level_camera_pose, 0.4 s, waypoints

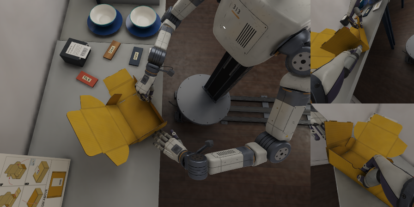R -24 892 328, 10 94 -34, -71 -17 -69, 0, tips 18 37 123, 22 49 125, 5 46 123, -13 47 121, -28 49 109. L 99 900 91, 0 100 0, 70 0 -71, 27, tips 55 -104 74, 26 -140 102, 4 -152 104, -18 -145 98, -39 -120 88. Base. Camera 1728, 1 95 33, 100 -1 0
R494723332510594466429483431000t500500500i500500500m500500500r500500500l500500500 L525725273500600500570500429027t500500500i500500500m500500500r500500500l500500500 B500500500

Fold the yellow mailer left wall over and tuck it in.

R494726332511594467429484431000t502530486i496479490m500494497 L524725273500600500570500429063t512571543i496528520m500529519r503520516l503504504
